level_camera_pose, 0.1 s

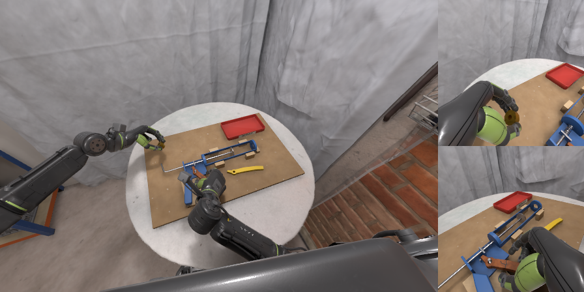R -58 558 288, -47 75 47, 71 0 70, 22, tips 15 21 124, 16 73 125, 7 44 74, -10 40 66, -21 39 60. L -229 511 406, 64 76 2, 2 1 -100, 19, tips 15 -29 124, 24 -62 125, 6 -65 125, -10 -43 56, -22 -42 51. Base. Head -9 52. Camera 625, 0 79 61, 100 0 0
R486640322453575547571500570022t500500500i500500500m500500500r500500500l500500500 L443628352564576502502501400019t500500500i500500500m500500500r500500500l500500500 B500500500 E500500

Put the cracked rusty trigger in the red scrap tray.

R486640322454576546571500570022t500499500m500499500 L443628352564576502502501400004t500490497i499503499m500507497r500501500 E499500
